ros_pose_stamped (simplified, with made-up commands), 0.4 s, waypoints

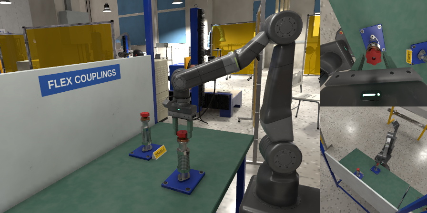R 411 74 217, 0 0 -100, 99 -16 0, 55. Base. Camera 11 912 580, 50 -83 -26, -86 -50 -5
pose: {position: {x: 0.4106, y: 0.0741, z: 0.2175}, orientation: {x: 0.761, y: 0.649, z: 0.000, w: 0.000}}
gripper: {position: 0.0555}
base: {forward: 0.0000, left: 0.0000, turn_left: 0.000}

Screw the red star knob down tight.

pose: {position: {x: 0.4108, y: 0.0739, z: 0.2208}, orientation: {x: 0.765, y: 0.644, z: 0.000, w: 0.000}}
gripper: {position: 0.0696}
base: {forward: -0.0001, left: -0.0001, turn_left: 0.000}
